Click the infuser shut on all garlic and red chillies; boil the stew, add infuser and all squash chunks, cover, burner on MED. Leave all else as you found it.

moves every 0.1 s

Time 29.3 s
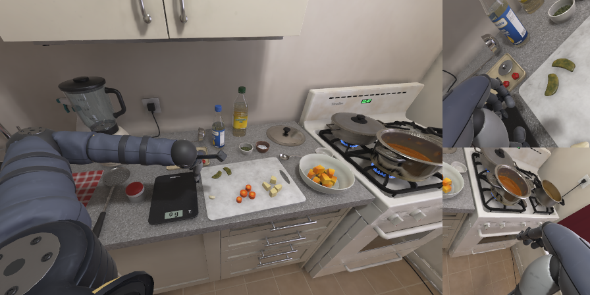C538 R642552260500600500553500585096t515488623i521606624m504606625r487607622l472604602e633554177 L484621357500600501498501400019t517476606i517430608m506457574r490460566l479461559e403558321 E532538

L525509460499509500500
L521513465500508500500
L512510479500505500500
L504504493
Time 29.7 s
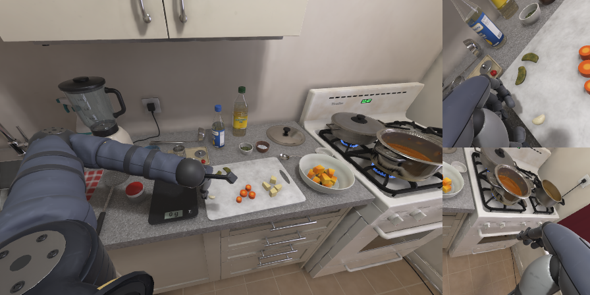C538 R642553260500600500553500585096t515488623i521606624m504606625r487607622l472604602e633554177 L491625345500600501488501401019t517476606i517430608m506457574r490460566l479461559e408561325 E532538

hold
hold
hold
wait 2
L501500501
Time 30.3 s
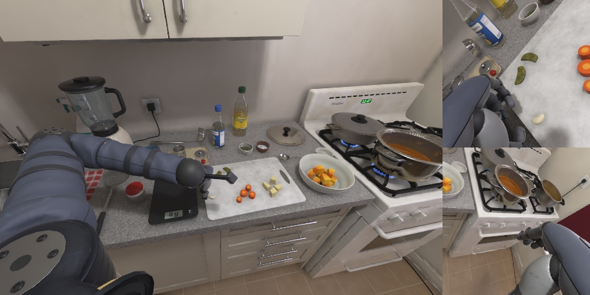C538 R642552260500600500553500585096t515488623i521606624m504606625r487607622l472604602e633554177 L491625345500600501488501401019t517476606i517430608m506457574r490460566l479461559e408561325 E532538

hold
hold
hold
L504513499499500499500
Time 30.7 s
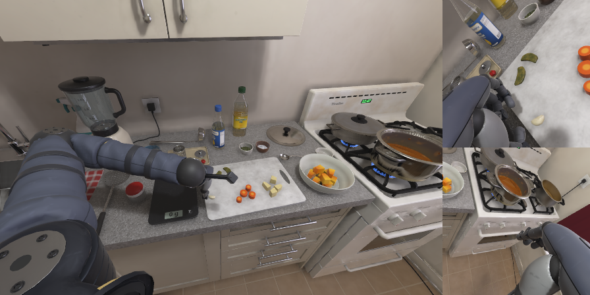C538 R642552260500600500553500585096t515488623i521606624m504606625r487607622l472604602e633554177 L491625346500600501488501401019t517476606i517430608m506457574r490460566l479461559e409561325 E532538

L508526499
L506527499
L503520500
L501517499
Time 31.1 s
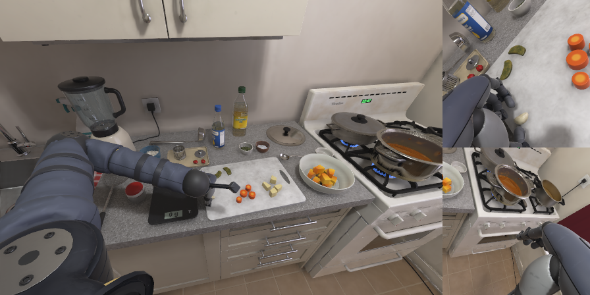C539 R642552260500600500553500585096t515488623i521606624m504606625r487607622l472604602e633554177 L494636345501600500488500401019t517476606i517430608m506457574r490460566l479461559e412565327 E532538

L500515499e505502503
L499509499e503499502
Le501500500
L500501500
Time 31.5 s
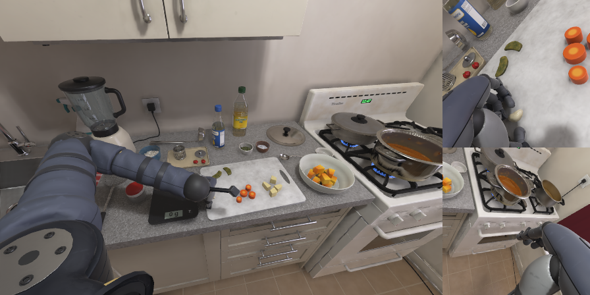C538 R642552260500600500553500585096t515488623i521606624m504606625r487607622l472604602e633554177 L494639345501600500488500401018t517476606i517430607m506457574r490460566l479461559e413566328 E532538

Lt500496500i500504501
Lt500495500
Li500504500
Li501505500
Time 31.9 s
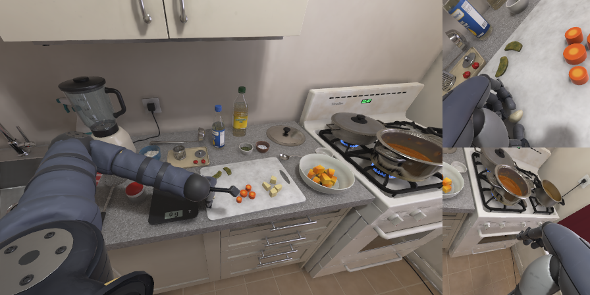C538 R642553260500600500553500585096t515488623i521606624m504606625r487607622l472604602e633554177 L494639345501600500488500401012t517472606i517434607m506457574r490460566l479461559e413566328 E532538

Lt500498500
Li500504501
Lt500497500i500504501
Lt500497500i500504501
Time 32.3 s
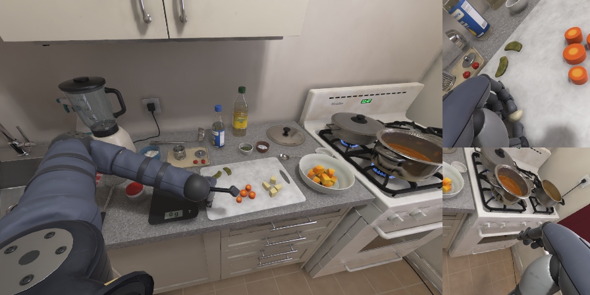C538 R642553260500600500553500585096t515488623i521606624m504606625r487607622l472604602e633554177 L494639345501600500488500401006t517469606i518440608m506457574r490460566l479461559e413566328 E532538

Lt501496500i501505500
Li501505500
Lt500499500i500501500
Lt500499499i500501499m500500499r500500499
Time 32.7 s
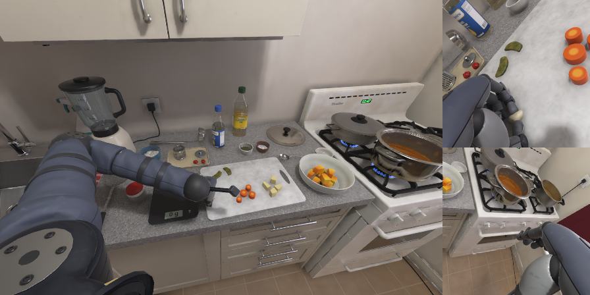C538 R642553260500600500553500585096t515488623i521606624m504606625r487607622l472604602e633554177 L494639345501600500488500401003t517467607i519442608m506457574r490460566l479461559e413566328 E532538

Lt500497498i500503498m500500497r500500497l500500498
Lt501495497i501505497
Li501505498m500500497r500500497l501500497
Lt501495498i501506498m500500497r500500497
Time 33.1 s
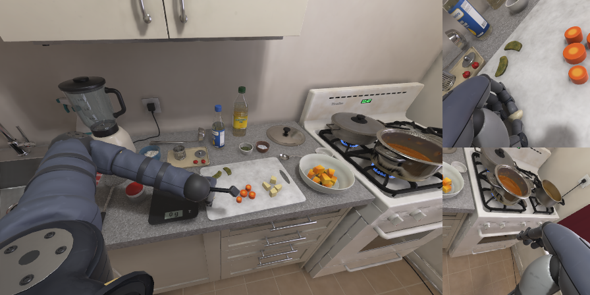C538 R642552260500600500553500585096t515488623i521606624m504606625r487607622l472604602e633554177 L494639345501600500488500401002t518466606i519443607m507456571r490460563l479461557e413566328 E532538

Lt500495498m500500497r500500497l501499498
Lm500500497r500500497l500500498
Lm500500497r500500497l500500498
hold
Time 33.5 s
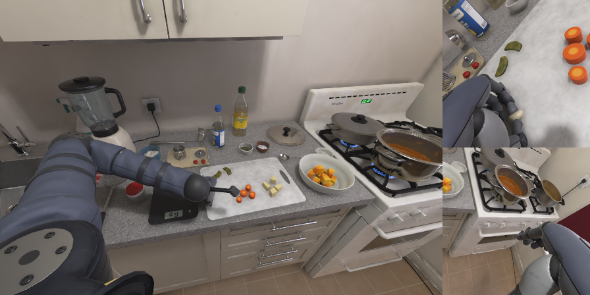C538 R642552260500600500553500585096t515488623i521606624m504606625r487607622l472604602e633554177 L494639345501600500488500401001t518466606i519443607m507456567r490460559l479460554e413566328 E532538

L499495500m500500497r500499498l500499498
L499487501
L497470505500498500500
L493457511500496500500m500499498r499499498l500499499
